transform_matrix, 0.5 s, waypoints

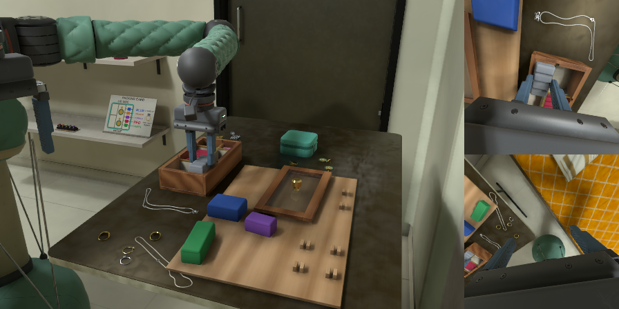R 772 -67 246, 0 0 -100, 0 -100 0, 110. L 649 366 75, 0 0 -100, -91 -41 0, 35. Camera 1320 -184 441, -66 64 -38, 70 72 -1
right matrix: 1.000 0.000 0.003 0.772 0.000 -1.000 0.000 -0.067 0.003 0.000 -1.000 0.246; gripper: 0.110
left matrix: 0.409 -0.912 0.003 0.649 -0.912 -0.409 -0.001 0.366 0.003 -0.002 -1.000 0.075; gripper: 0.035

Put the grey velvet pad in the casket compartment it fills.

right matrix: 1.000 0.000 -0.001 0.773 0.000 -1.000 -0.001 -0.067 -0.001 0.001 -1.000 0.246
left matrix: 0.409 -0.912 0.002 0.649 -0.912 -0.409 -0.001 0.367 0.002 -0.002 -1.000 0.067; gripper: 0.047
